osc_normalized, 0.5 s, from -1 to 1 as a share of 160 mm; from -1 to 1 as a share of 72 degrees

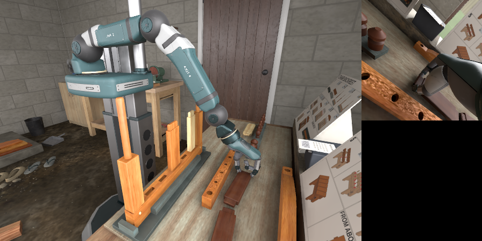R -10 669 804, -5 0 -100, -2 100 0, 16, tips 15 23 124, 15 65 125, 7 44 71. Base. Camera 558 733 1199, -81 -47 -34, -50 87 -2

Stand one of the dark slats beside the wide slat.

[-0.002, -0.013, -0.003, 0.000, 0.000, 0.000, 0.97, 0.001, 0.006, -0.001, 0.000, 0.000, 0.000, 0.001, 0.001, -0.025, 0.000, 0.000, 0.000]
